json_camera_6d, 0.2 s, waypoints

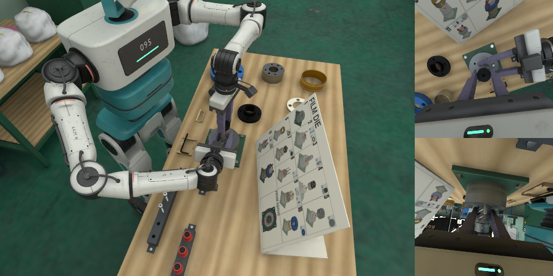R 61 -9 945, 25 -47 85, -97 -18 18, 39. L 60 -46 899, 3 61 79, -47 70 -53, 40. Base. Camera 824, -3 -61 -79
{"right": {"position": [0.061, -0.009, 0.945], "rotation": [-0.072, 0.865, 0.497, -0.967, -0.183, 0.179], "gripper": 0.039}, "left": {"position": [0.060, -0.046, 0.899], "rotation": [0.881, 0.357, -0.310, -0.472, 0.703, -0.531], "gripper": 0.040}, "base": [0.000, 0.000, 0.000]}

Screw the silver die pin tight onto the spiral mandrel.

{"right": {"position": [0.061, -0.009, 0.945], "rotation": [-0.070, 0.865, 0.497, -0.967, -0.181, 0.180], "gripper": 0.029}, "left": {"position": [0.059, -0.047, 0.899], "rotation": [0.578, 0.634, -0.514, -0.816, 0.469, -0.338], "gripper": 0.035}, "base": [0.000, 0.000, 0.000]}
